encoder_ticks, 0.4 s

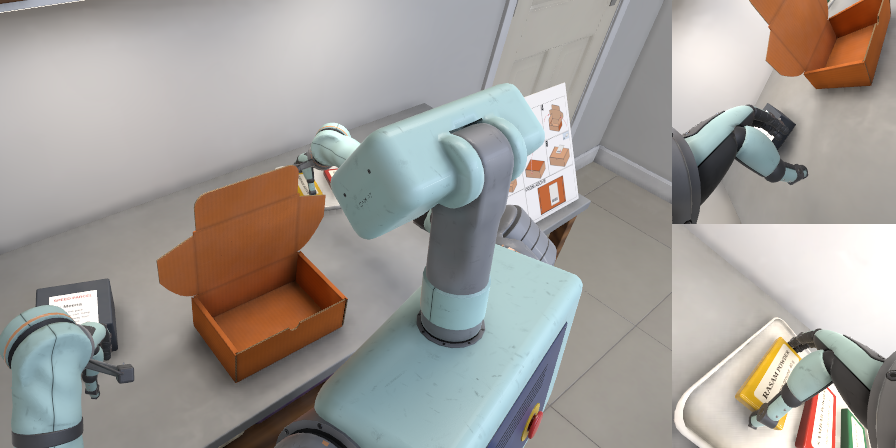R joints 47 48 -15 52 51 -68 49, 636 -515 816, 0 0 -100, 86 -51 0, 81, tips 13 -16 100, 18 92 102, 4 92 104. L joints 33 31 -3 126 99 -129 45, 441 177 951, 0 0 -100, -71 70 0, 50, tips 12 -8 104, 18 -71 105, 4 -71 105. Torso joints 229. Base. Camera -72 421 1669, 42 -65 -63, -79 -61 10
2581,2590,1878,2636,2625,1280,2603,81,13,-16,100,18,92,102,4,92,104,2426,2397,2018,3487,3178,579,2563,50,12,-8,104,18,-71,105,4,-71,105,229,0,0,2048

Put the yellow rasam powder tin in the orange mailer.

2577,2605,1890,2677,2643,1232,2625,80,14,9,105,17,76,106,4,76,106,2426,2398,2018,3489,3179,579,2564,50,12,-8,104,18,-70,105,4,-71,105,229,0,0,2048
